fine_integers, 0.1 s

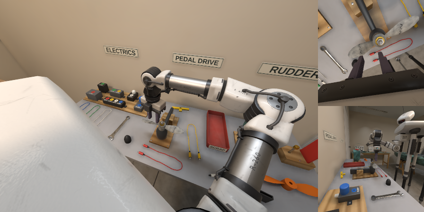R 517 349 179, 0 -1 -100, 9 -100 0, 38. Base. Camera 233 57 602, 57 51 -64, 67 -74 0
51663,34891,17865,31332,1434,-67,3826,0,0,0

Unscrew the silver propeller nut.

53924,32742,18034,31290,-896,29,3826,-6,-10,0
